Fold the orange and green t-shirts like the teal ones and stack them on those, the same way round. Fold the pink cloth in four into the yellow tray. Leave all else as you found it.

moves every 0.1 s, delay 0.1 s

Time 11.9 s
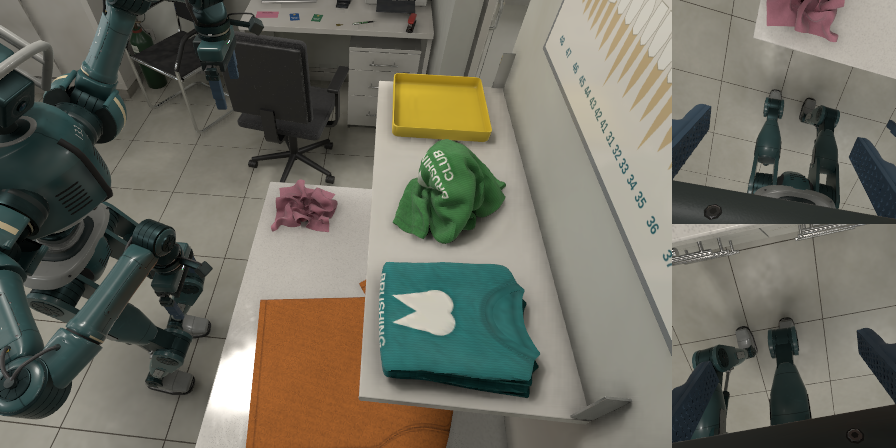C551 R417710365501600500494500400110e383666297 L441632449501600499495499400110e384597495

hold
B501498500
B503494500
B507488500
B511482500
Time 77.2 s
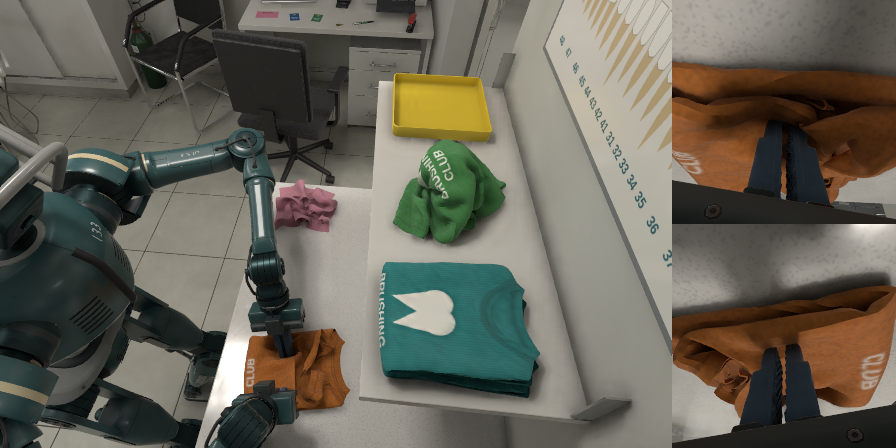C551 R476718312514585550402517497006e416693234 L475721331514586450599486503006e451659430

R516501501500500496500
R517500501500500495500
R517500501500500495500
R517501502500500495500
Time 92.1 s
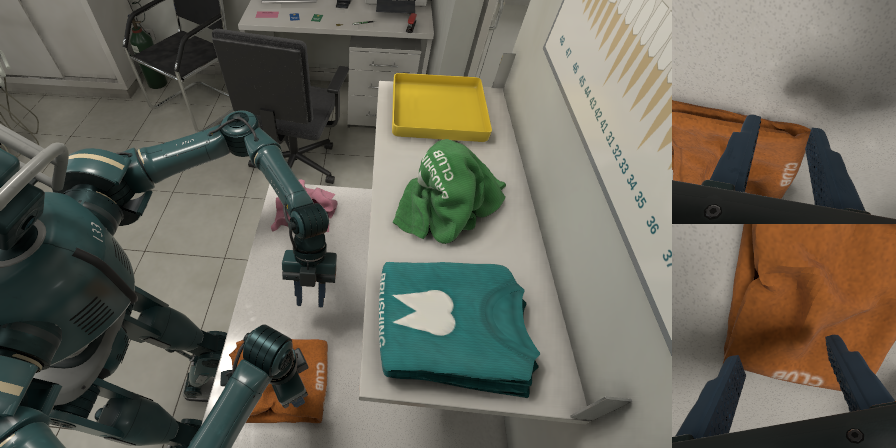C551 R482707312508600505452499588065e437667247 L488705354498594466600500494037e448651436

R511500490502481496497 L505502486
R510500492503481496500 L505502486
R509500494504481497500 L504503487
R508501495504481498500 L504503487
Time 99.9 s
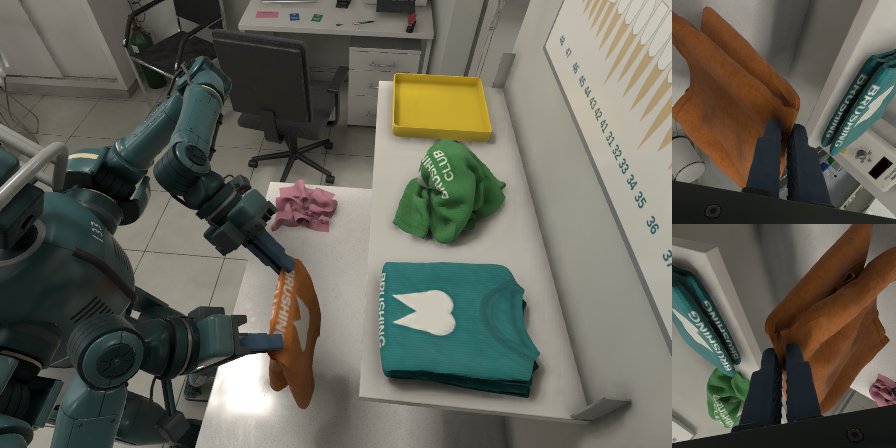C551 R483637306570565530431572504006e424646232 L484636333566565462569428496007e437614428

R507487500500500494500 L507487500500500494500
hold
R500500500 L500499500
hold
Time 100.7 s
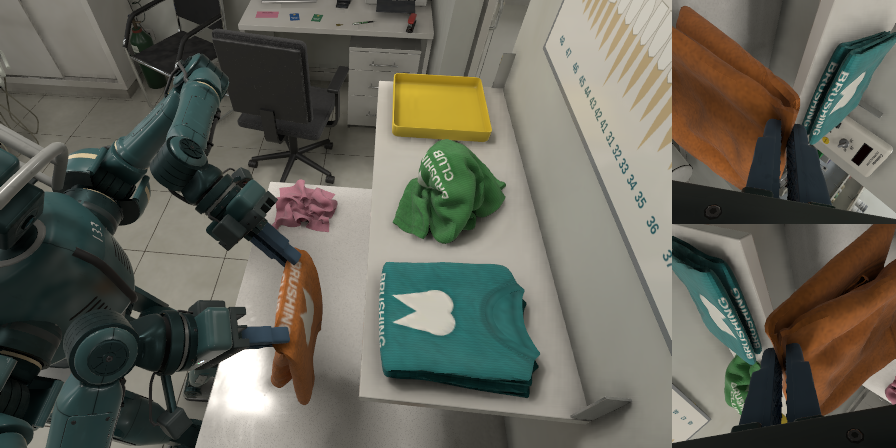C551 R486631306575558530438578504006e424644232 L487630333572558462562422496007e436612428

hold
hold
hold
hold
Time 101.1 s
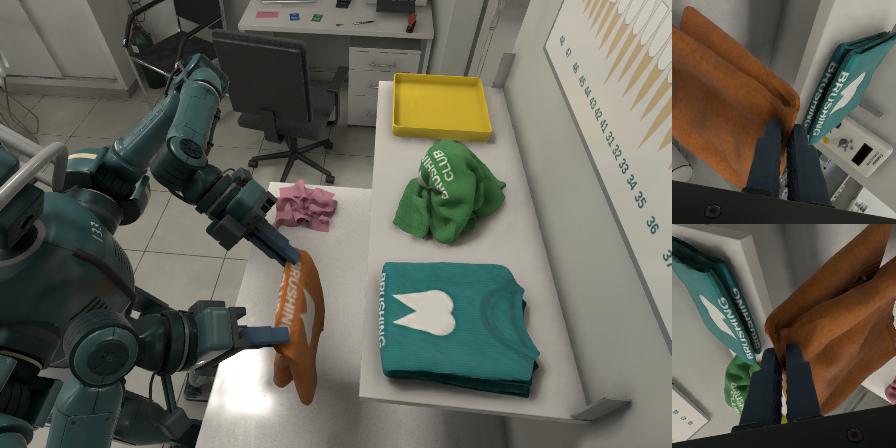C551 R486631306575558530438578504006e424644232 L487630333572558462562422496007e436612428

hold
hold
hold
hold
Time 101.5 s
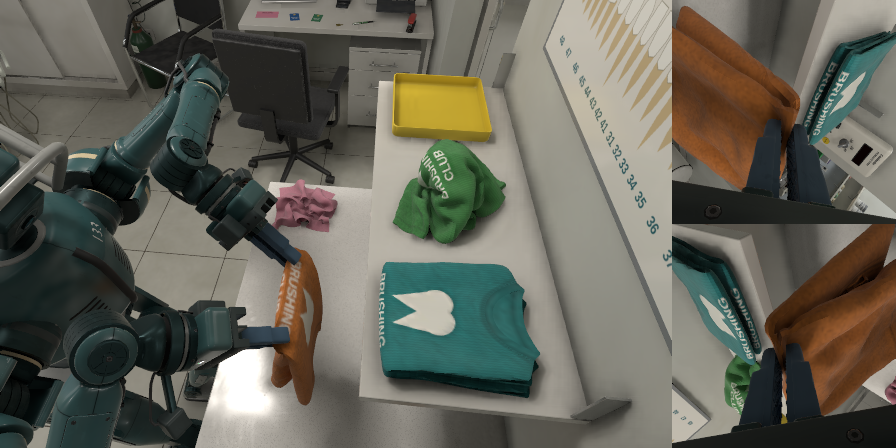C551 R486631306575558530438578504006e424644232 L487630333572558462562422496007e436612428

R500496500e499494499 L500496500e499494501
R500488500e499487499 L500488500e499487501
R500480500e499480499 L500480500e499480501
R500474500e500477501 L499474500e499477500
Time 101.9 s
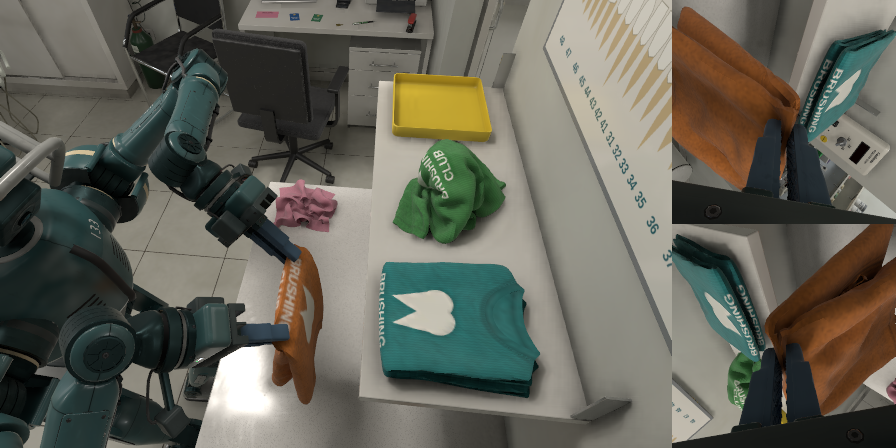C551 R486627306575558530438578504006e424642232 L487627333572558462562422496007e436610428

R500473500e501476501 L500473500e499477500
R499475500e500477501 L500474500e499478500
R500478500e500479500 L500478500e500479501
R500479499e500479499 L499480500e500479501
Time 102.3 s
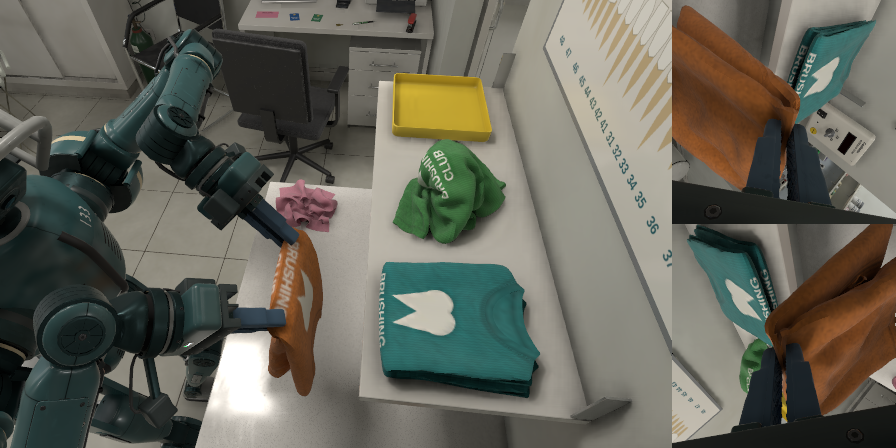C551 R486617306575558530438578504006e425632233 L487616333572558462562421496007e436600427

R500479499e499479499 L500480501e500479501
R500480500500500499500e499480499 L500480501e500479501
R500482500e499480499 L500481500e500479501
R500487500e499484498 L500487500e501482502
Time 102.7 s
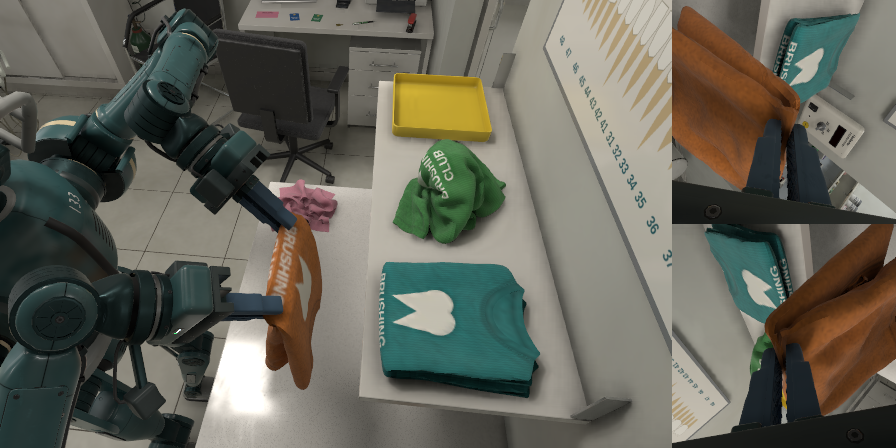C551 R486608306576558530438579504006e424623233 L486607333572558462562422496007e436591427

hold
R500499500
hold
hold
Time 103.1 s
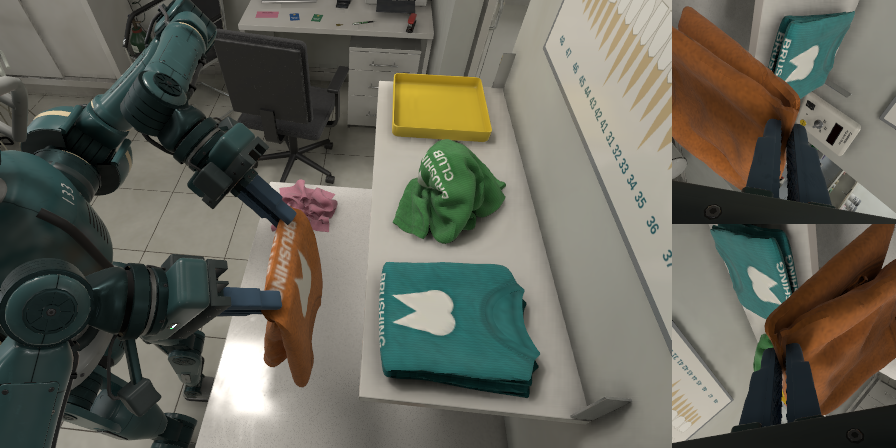C551 R486606306576558530438579504006e424619232 L487605333572559462562422496007e436587428

hold
hold
B500497500
B499490500
B499482500
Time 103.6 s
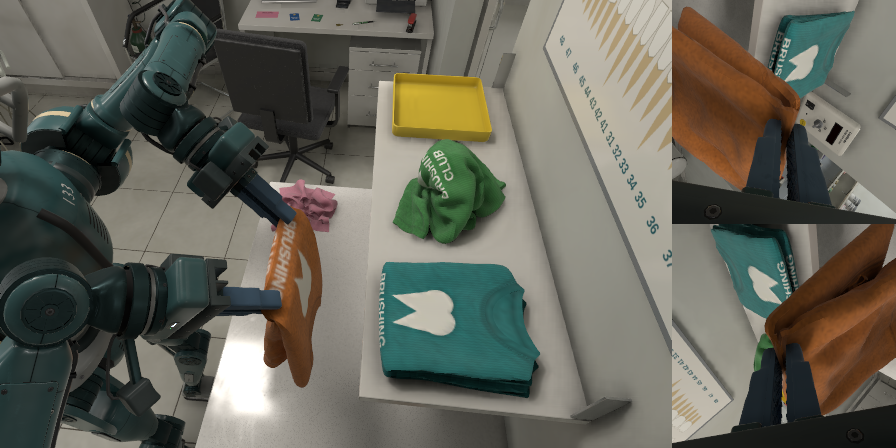C551 R486606306576558530438579504006e424619232 L487605333572558462562422496007e436587427

B498475500
B498470500
B498469500
B499472500
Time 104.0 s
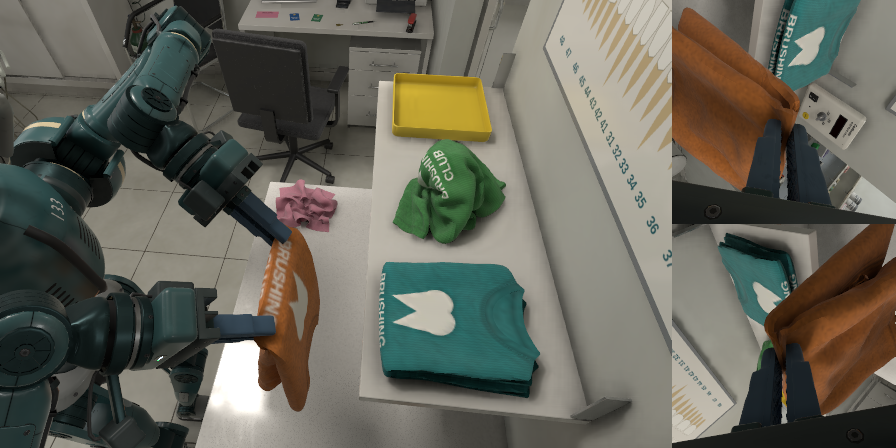C551 R485606296576558530438579504006e423619222 L485605324572558462562422496007e435587418

B499478500
B499486500
hold
hold
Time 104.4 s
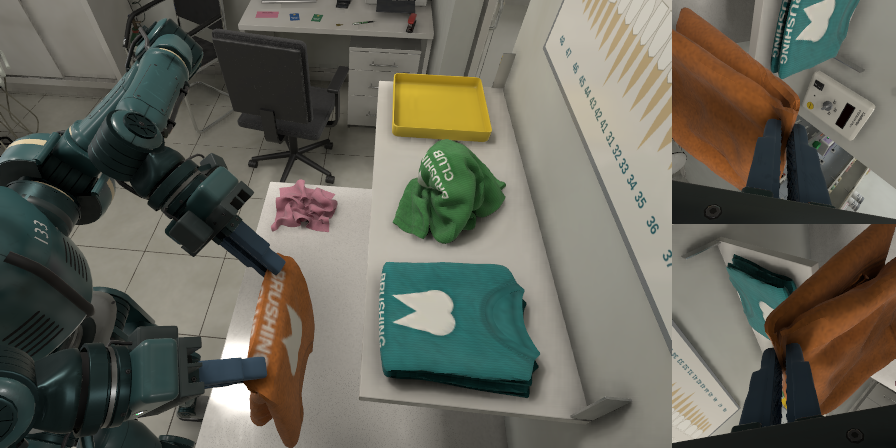C551 R484606286576558530438579504006e422619213 L484605313572559462562422496007e434587408

hold
hold
hold
hold
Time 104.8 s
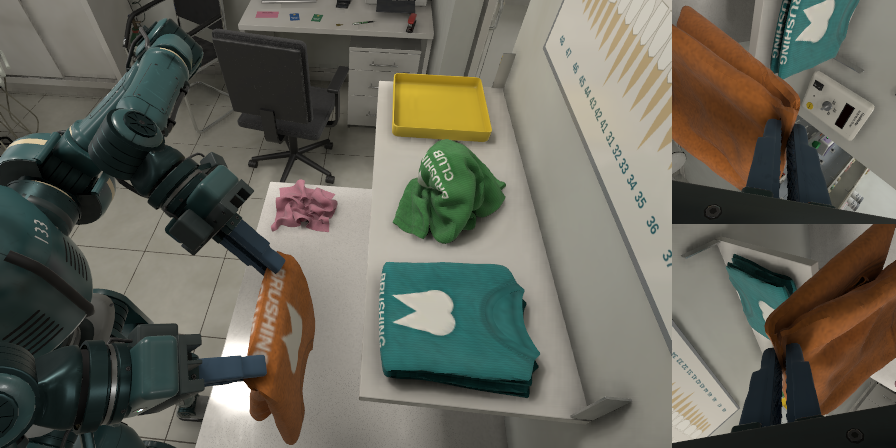C551 R484606287576558530438579504006e422619213 L484605314572558462562422496007e434587408

hold
hold
R500500500
hold
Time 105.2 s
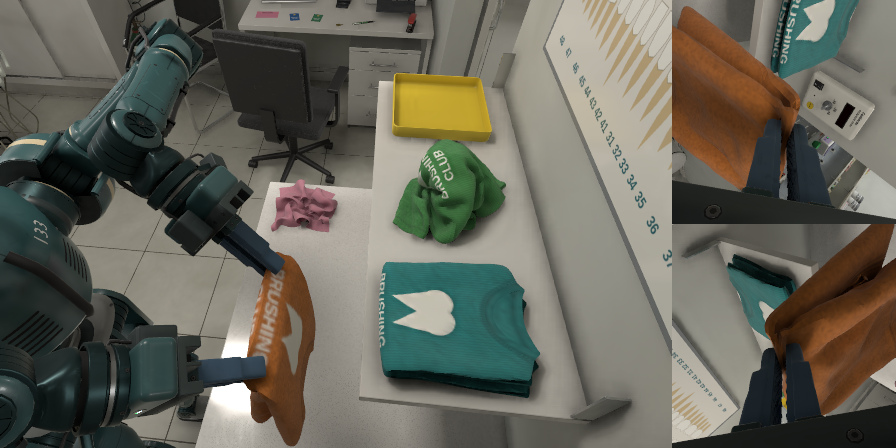C551 R484606286576558530438579504006e422619213 L484605314572558462562422496007e434587408

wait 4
R500499500 L500499500
R501492501500500497500 L501492501500500498500
R501484503500500495500 L501484503500500495500
R502477504499500493500 L502477505499500492500
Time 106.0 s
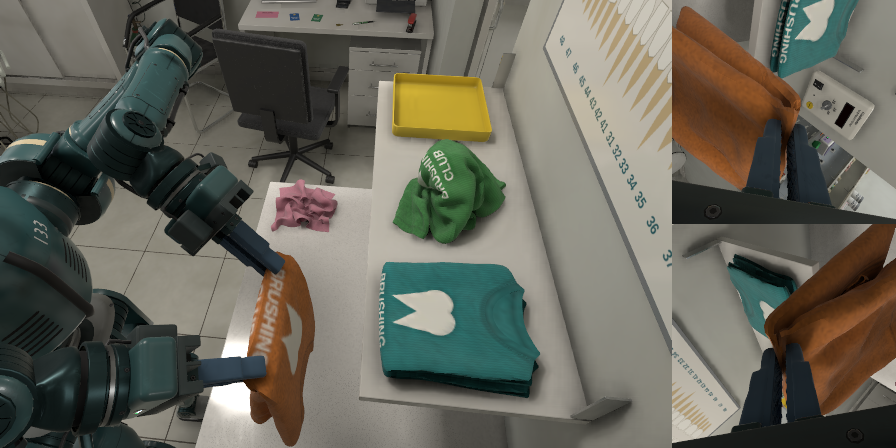C551 R484605287577557530439580504006e422619213 L485604314572558462561421496007e434587408

R504473505499500491500 L504473506499500491500
R506469506499500490500 L506470507499500490500
R508467507499500488500 L508468507499500489500
R510466507499500487500 L511466508499500487500
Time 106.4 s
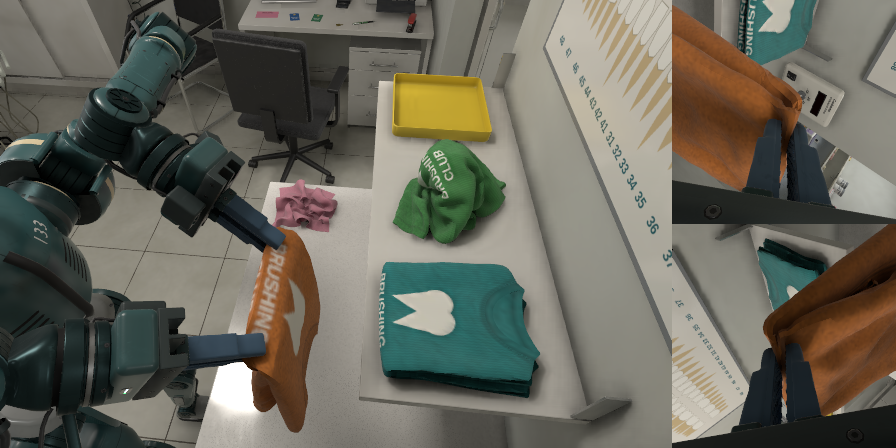C551 R486594289582548530449586503006e424615216 L486593316579548461551414497007e431585410

R512467508499500486500 L513467509499500486500
R514470509499501485500 L515469509499500485500
R516473510499500484500 L517473510499500485500
R521477511500500485500 L521478511499500485500e498503508
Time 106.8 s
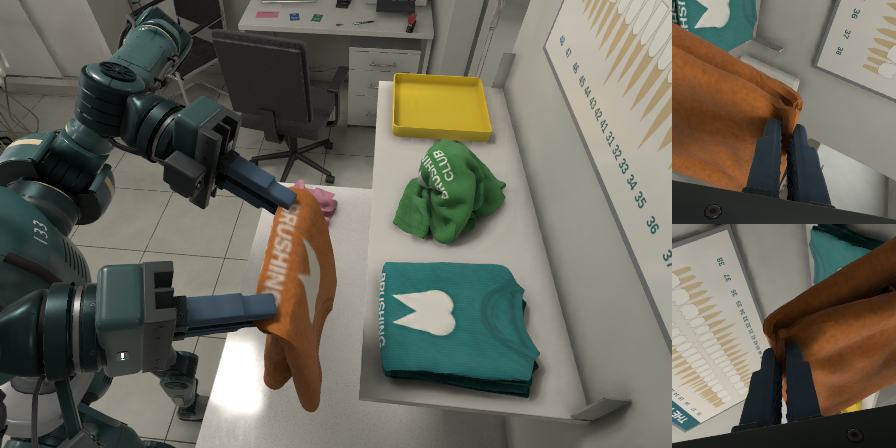C551 R490580292590532529466594501006e426611220 L491580320586531461533406498007e429584412

R527480512500500486500 L527481513499500486500e500505508
R535483513499500486500 L535483514499500487500
R542485513499500486500 L542485514499500487500
R547487511499500486500 L547488512499500486500
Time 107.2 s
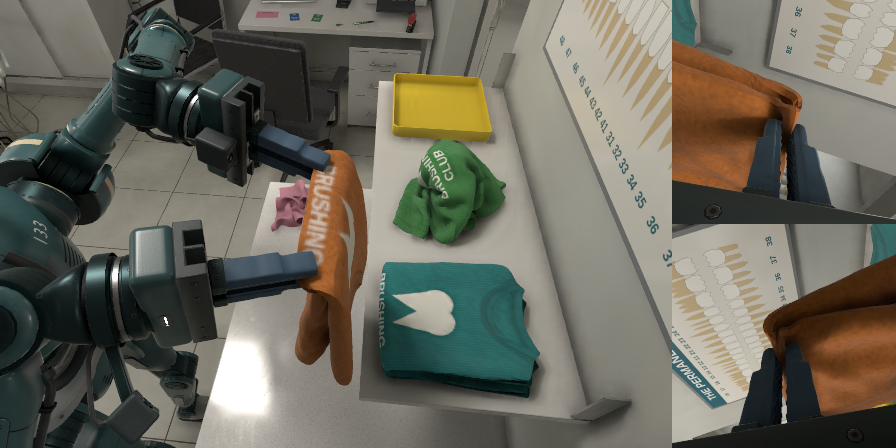C551 R501572297595513529486599501006e430611225 L502571325591513460514401499007e430586415

R548489509499500486500 L548490510499500486500
R546492505500500487500 L546493506499500487500
R544496502500500489500 L544495503499500489500
R543499499500500491500 L542499500500500491500e515512483
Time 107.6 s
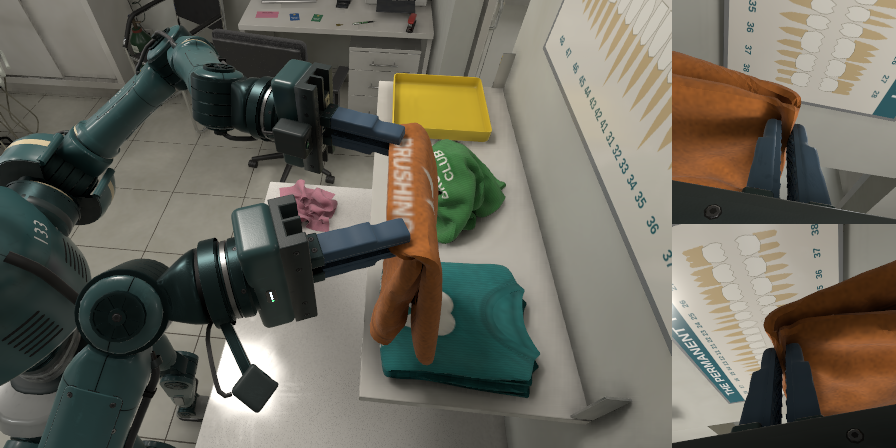C551 R521567302596496529505600499006e437614233 L522567329592495460495400500007e436593413

R542502497500500492500 L541502499500500493500e514511480
R540503497500500493500 L539504498499500494500e515513478
R539505497500500494500 L538504498499500494500
R537505497500500495500 L536505498499500494500
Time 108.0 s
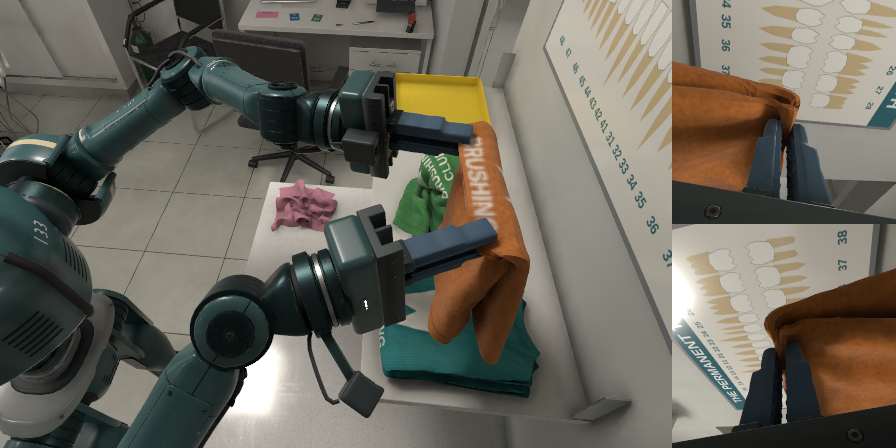C551 R538567302594485529516599499006e441617241 L539567329591485460484401501007e442598405

R534506496500501495500 L534505498499500495500
R531506496500501496500 L531506498499500496500
R529507497500500497500 L527506498
R525507497 L524507498500499498500
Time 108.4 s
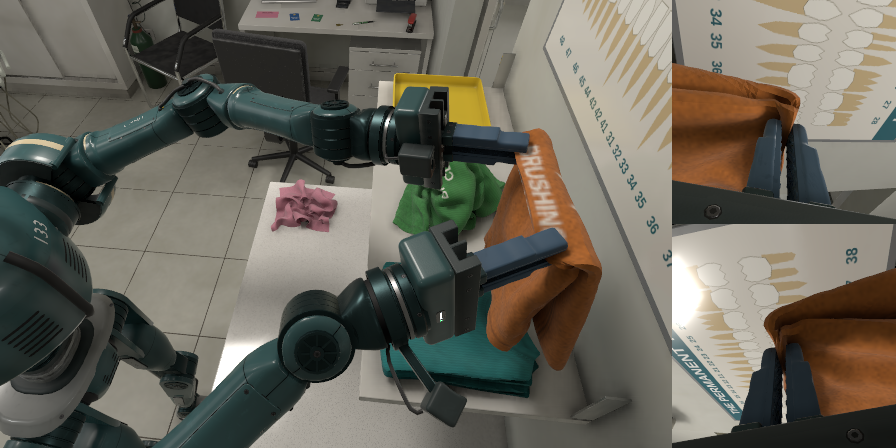C551 R552570301593479529523597498006e444617250 L553569328589478460477403501007e448604394

R522507498501500499500 L521507498
R518509499501500499500 L518508498500500499500
R514505498 L514505500500500499500
R508501498500501499500 L507501500
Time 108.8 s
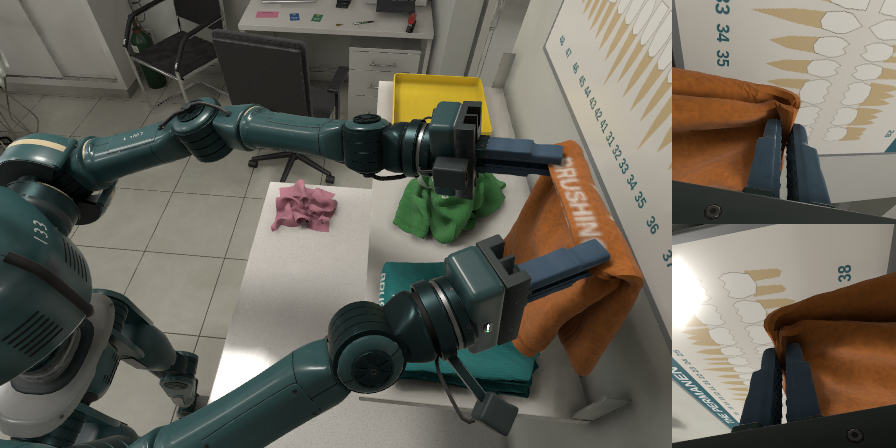C551 R562573301593477529525597499006e445614260 L563572328589477461475403501007e449607382

R502498498 L501499500500500499500
hold
hold
hold
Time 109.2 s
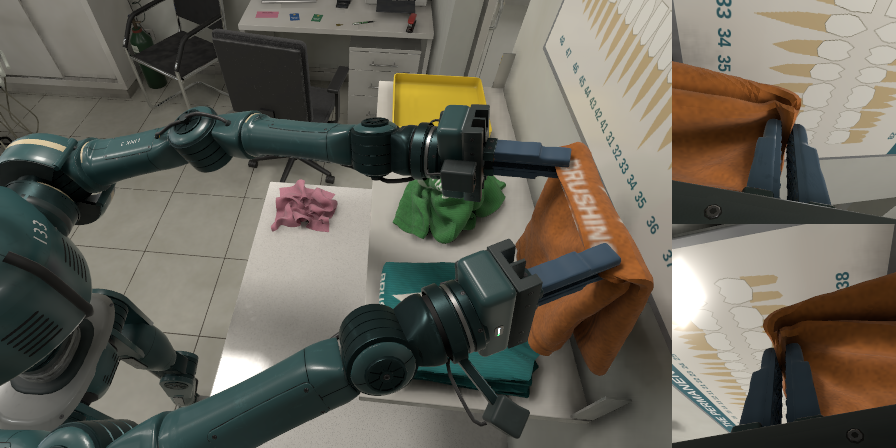C551 R564573300593476529526597498006e445612263 L564573328589476460474403501007e449607378

L500499500
hold
hold
hold
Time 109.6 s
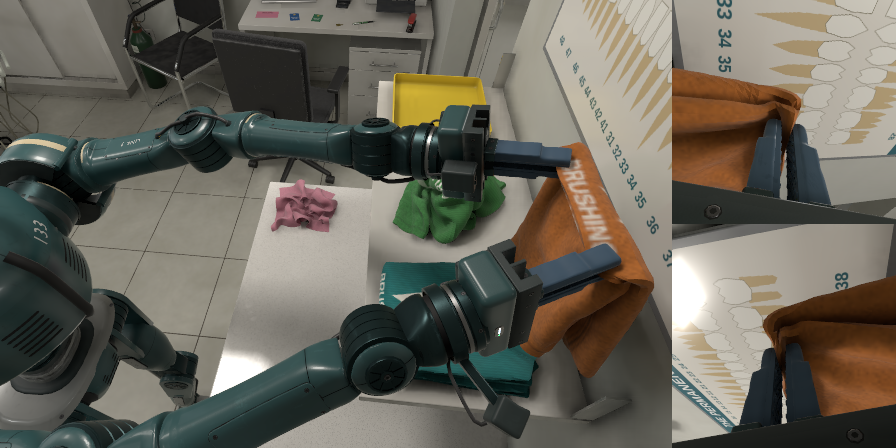C551 R564573300593476529526597498006e445612263 L564573328589476460474403501007e449607378

hold
hold
hold
hold
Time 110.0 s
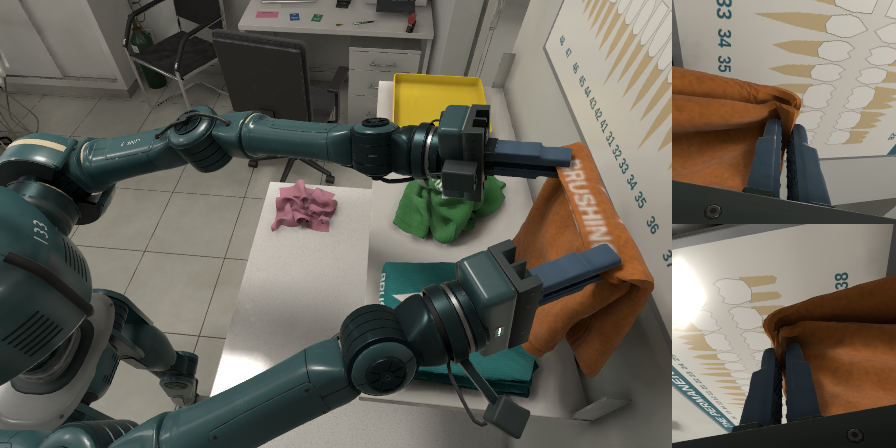C551 R564574300593476529526597498006e445612263 L564573328589476460474403501007e449607378

hold
hold
hold
hold
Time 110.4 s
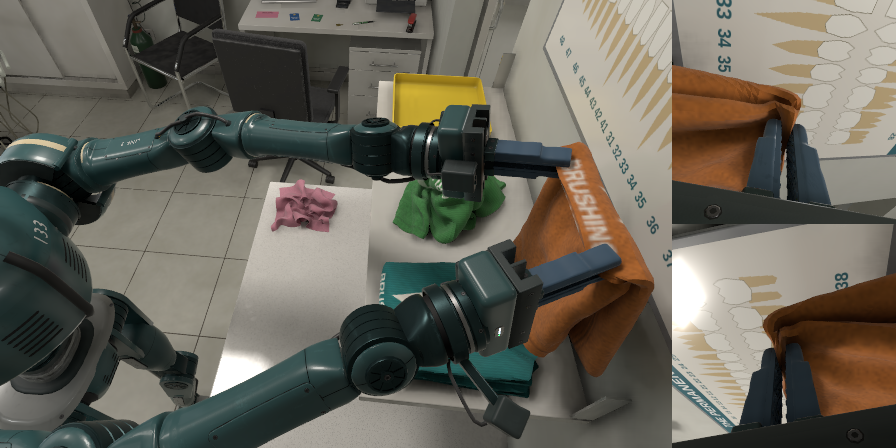C551 R564574300593476529526597498006e445612263 L564573328589476460474403501007e449607378

hold
hold
hold
hold
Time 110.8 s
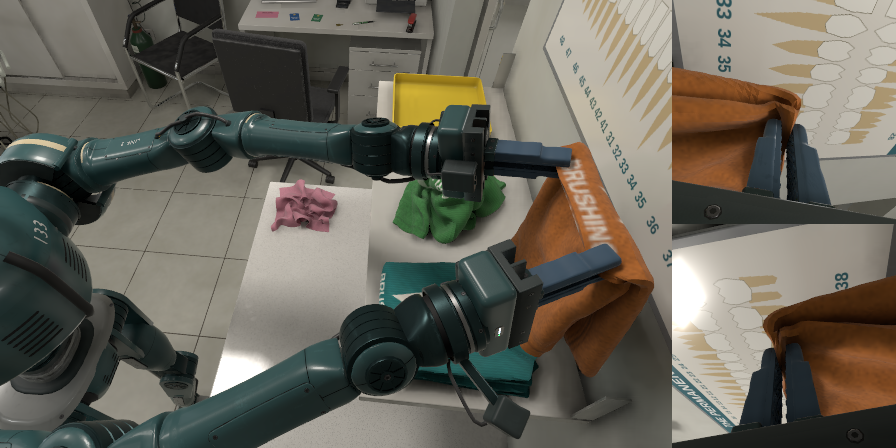C551 R564574300593476529526597498006e445612263 L564573328589476460474403501007e449607378

hold
hold
hold
hold
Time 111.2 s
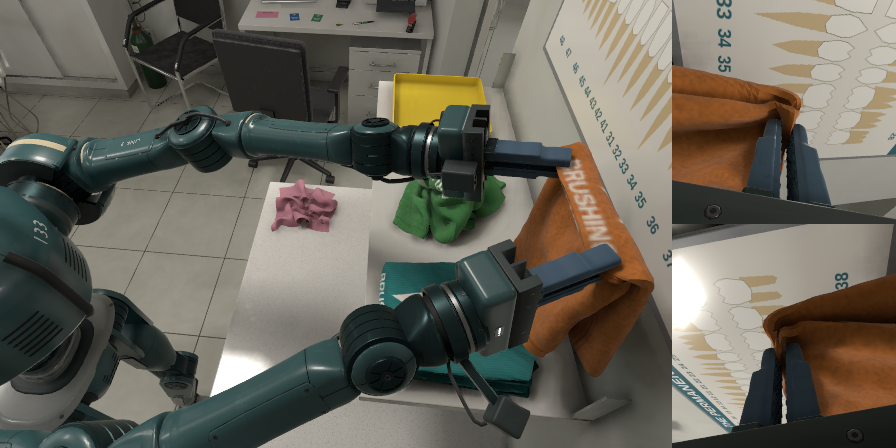C551 R564574300593476529526597498006e445612263 L564573328589476460474403501007e449607378

hold
hold
R500505500500500501500 L500506500500500501500
R499511500 L500512500500500502500
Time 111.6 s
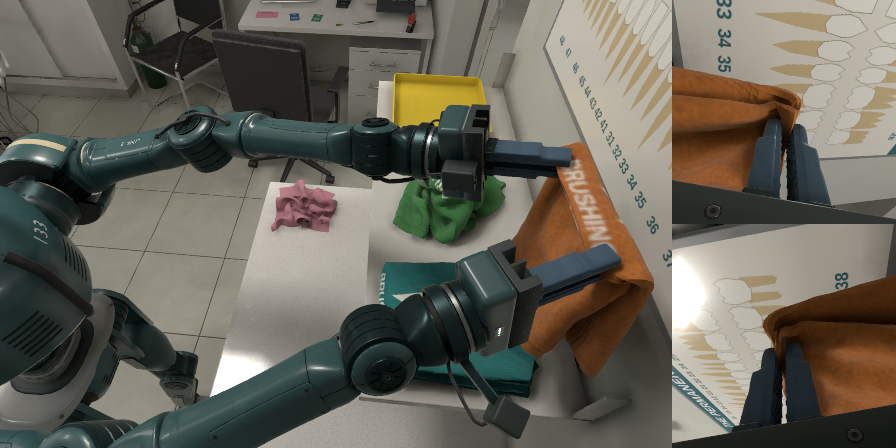C551 R564574300593476529526597498006e445612263 L564573328589476460474403501007e449607378

R499516500500500502500 L499516501500500503500
R498517499500500503500 L498517500500500503500
R496518499501500504500 L496519500500500504500
R495518500501500504500 L495519500500500504500
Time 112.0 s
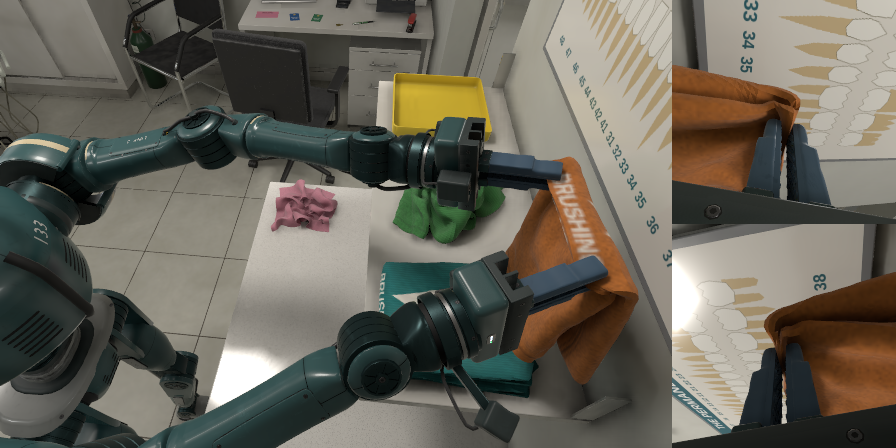C551 R563579301593479529522597498006e446617259 L564579328589479460478403501007e450610383

R493519500500500505500 L493519501500500505500
R491519500500500505500 L491520502500500506500
R487519501500500506500 L487520501501500506500
R484519501501500507500 L485519501501500507500
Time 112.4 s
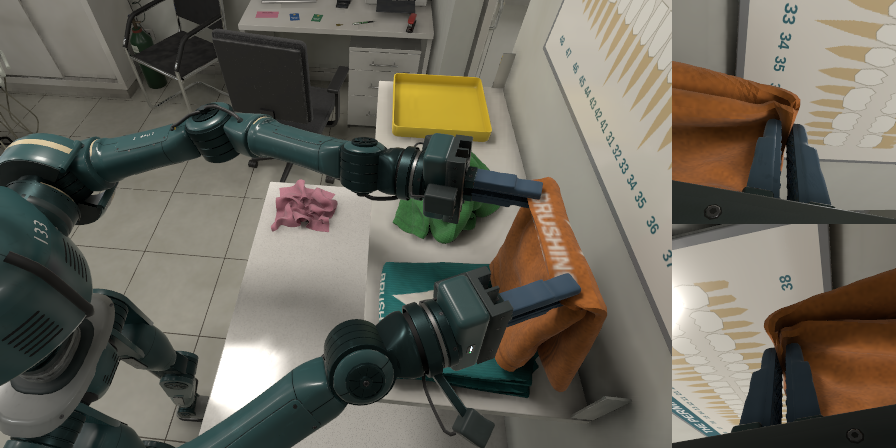C551 R560587301595485529515599499006e446624253 L561587328591486461485401501007e451613391

R483518501501500507500 L484518501500500507500
R484517501500500506500 L484517501500500506500
R485517501500500505500 L485517501500500505500
R486516501500500505500e495506486 L486515501501500505500
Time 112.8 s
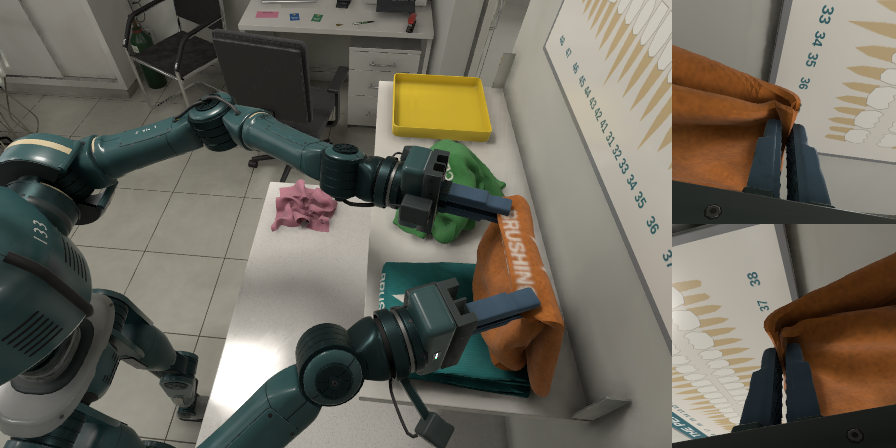C551 R554595301596494528506600500006e444629246 L555594328592494460494400501007e450614400

R487515501500500505500e496503488 L486514501501500505500
R487512501500500504500 L487512501500500504500
R489511501500500504500 L489511501500500504500
R491509501501500503500 L492510501
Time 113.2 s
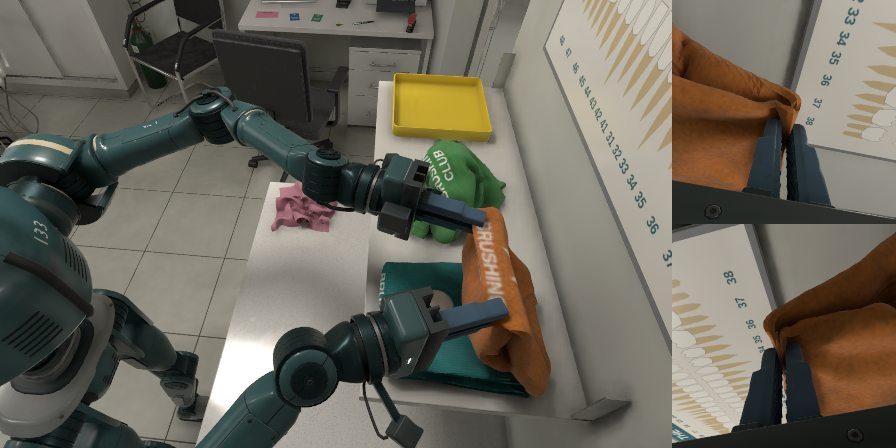C551 R548601301596500528500600500006e443632241 L549600329592500460500400500007e449615405

R495505500 L495506500500500502500
R498502500500500501500 L498502500500500501500
R500500500
hold
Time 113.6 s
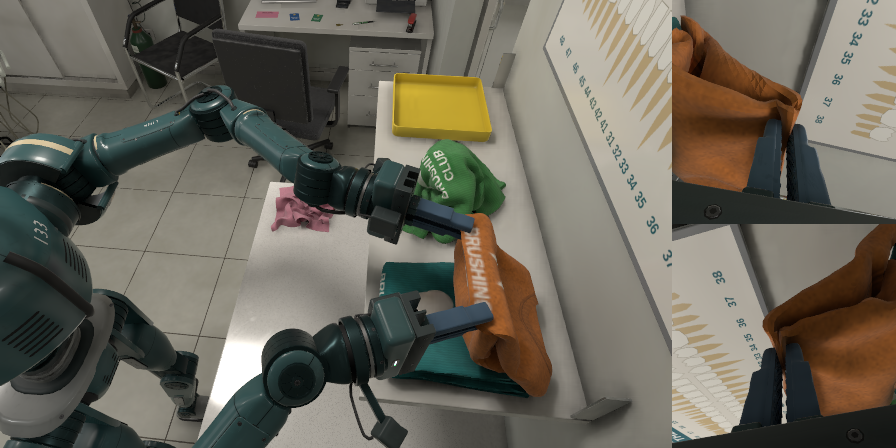C551 R546603301596503528497600500006e442633239 L546603329592503460503400500007e448616407

hold
hold
R497503500500500501500 L497503501500500501500
R493507500500500502500 L493507501500500502500
R490510501500500503500 L490510501500500502500
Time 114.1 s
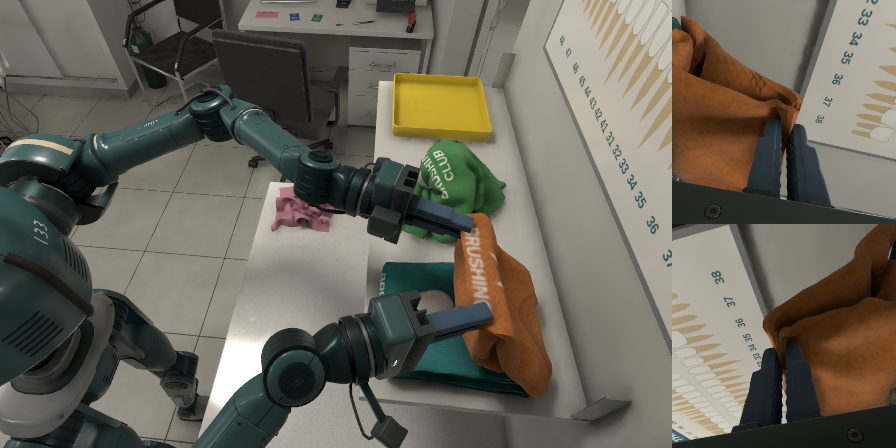C551 R545604302596504528496600500006e442633239 L546603329592504460504400500007e448616408

R489510501500500503500 L489511501500500503500
R487512501500500503500 L487512501500500503500
R486514501500500503500 L486513501500500503500
R485515501501500504500 L485514501501500504500
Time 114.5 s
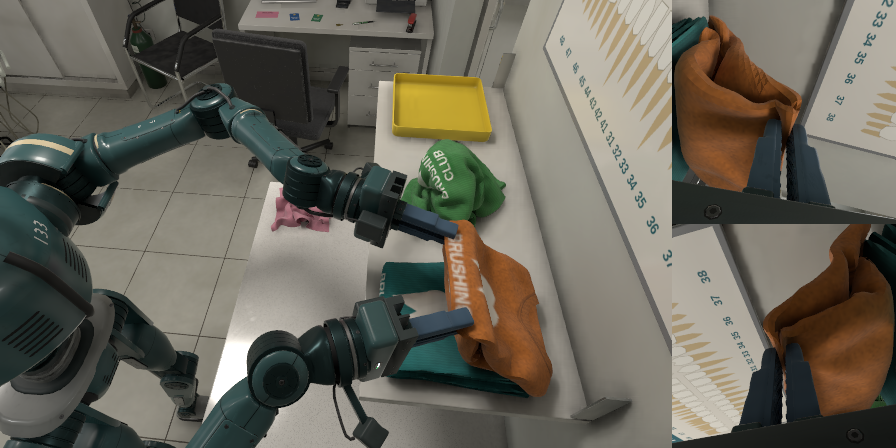C551 R541608302596507529492600500006e440635236 L541608329592507460508400500007e447617411

R485515501501500504500 L485515502501500504500
R484515502500500503500 L484515501500500503500
R484515502500500503500 L484516501500500502500
R484515502500500502500 L484515502
